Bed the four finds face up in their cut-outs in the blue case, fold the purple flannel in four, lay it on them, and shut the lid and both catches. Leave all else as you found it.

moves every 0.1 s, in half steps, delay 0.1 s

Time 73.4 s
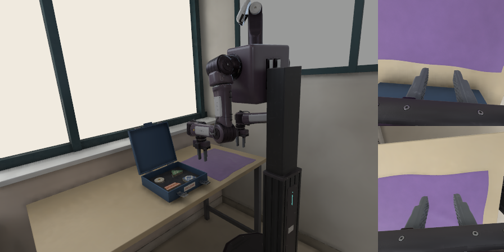C513 R589632617500600500567500425041e641567552 L516632565501600500567500426040e541568489

hold
hold
hold
hold
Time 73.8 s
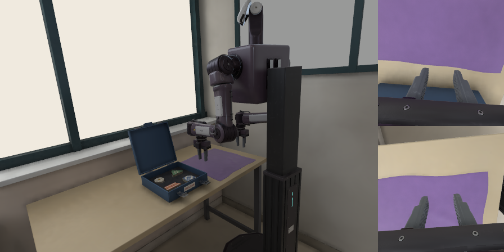C513 R590632617500600500567500425041e641567552 L517632565500600500567500426040e541568489

R485512519 L493512508
R471528542500500500503 L485528519500502500503
R460538559500502500500 L476540528
R456540561 L474542530
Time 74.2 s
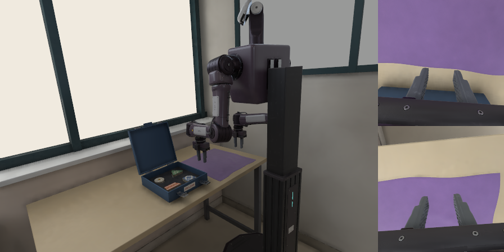C513 R585637623500600500566500425041e634568554 L514637568501600500566500425040e535568490

R470524538e460500527 L483526517
Re501502510
R504500500 L504498498
R495514510e487498513 L500512504
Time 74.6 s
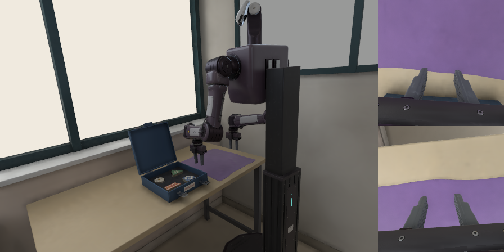C513 R580641630500600500566500425044e625568559 L511642572501600500566499425043e527567492

R480530527e472496526 L491530513500502502500
R480536527e476498526 L487538515
R487536517e487498517 L491536509
R498534504e495500508 L500534502
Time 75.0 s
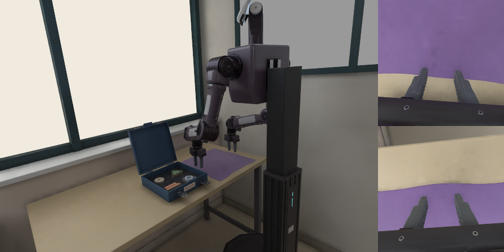C513 R576648635500600500566500425044e622568563 L509648574500600500566500425043e522566494

R504528498 L504528498
R504516496 L504516496
R502504498500500500490 L502504498502500500491
R502504500 L502504498500498500500
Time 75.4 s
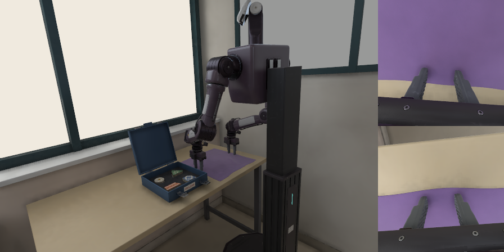C513 R576653635500600501566500425044e620568564 L509653574500600500566500425043e519565495

R502504500500498500490 L502504498500498500490
L502504500500498500490
R504504498500496500490 L502504500500496500490
R504504500500496500490 L502504498500496500490
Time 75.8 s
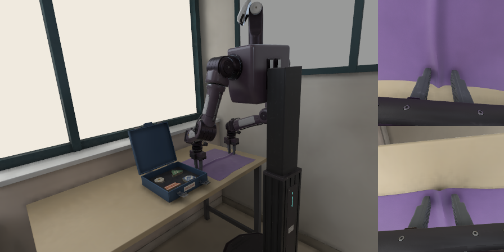C513 R576653635500600501567500426029e620568565 L509653574500600500567500426026e519565495

R504504500500498500490 L502504498500496500490
R502504500500498500490 L502504498500498500490
R502504498498498500491 L502504498500498500493
R504504498498498500493 L502504498500498500493
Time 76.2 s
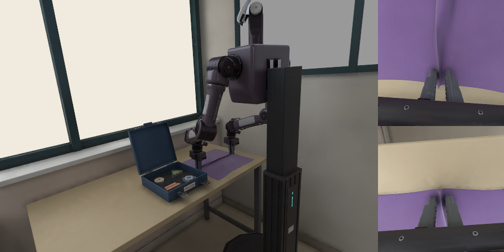C513 R576653635500600501568500427010e621568565 L509653574500600500568500427008e520566495

R504504498500498500495
hold
hold
R502474500500502500500 L504474496
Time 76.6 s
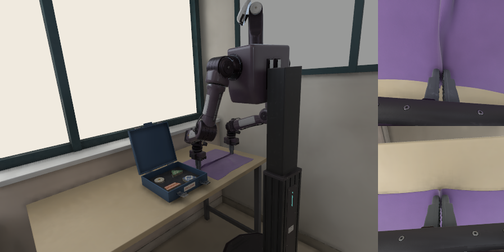C513 R576653635500600500569500428003e621568565 L509653574500600500569501428005e520566495

R496442502 L504442496
R483418513504496504500 L502418500504496500495
R471410522506488504500 L500408496508490502500
R456412533508482505500 L498410494510484503500
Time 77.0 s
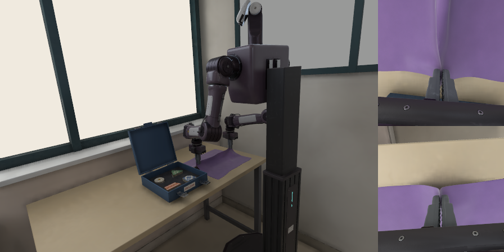C513 R573640637499600502570503429003e624568565 L509640574500600503571502429003e525567494

R444420541510480507500 L496418496510478503500
R437424544510478507500 L492424496512476505500
R431426544510476507500 L490428497512476505500
R424432539513476509500 L484434495512476505500
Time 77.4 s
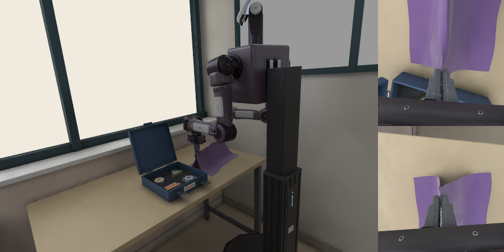C513 R560622647493599509581511442003e623568574 L507622574495599512581511442002e542569494

R418440535513476511500 L478440495514476505500
R412446531515478511500 L474446498516478505500
R408448530515478509500 L470450500516478505500
R408454528513478509500 L472454498514476505500
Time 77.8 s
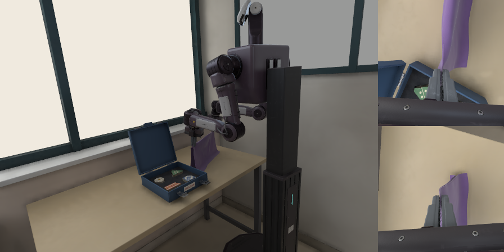C513 R541609655483597517588523459003e614565581 L502609573489597522589519458002e553568496

R419462525511478509500e459476525 L482464495512478505500
R476496507504486502500e497494514 L517496487504486500500
R539530488496494492500 L555528479494494492500
R569548478491498491500 L571546476489498491500
